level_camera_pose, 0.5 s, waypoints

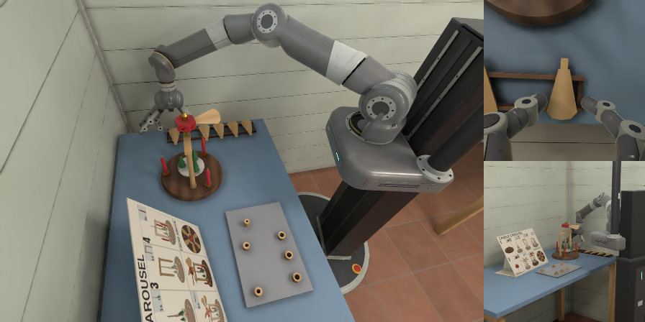R -249 721 790, 1 98 -18, -97 -4 -24, 47, tips 0 -36 176, 30 125 157, 0 34 178, -30 124 157. Base. Camera 774, 5 76 65, 100 -6 0
R438680448501598482403496476047t500500500i500500500m500500500r500500500 B500500500

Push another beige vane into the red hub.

R439685448500599483403496477048
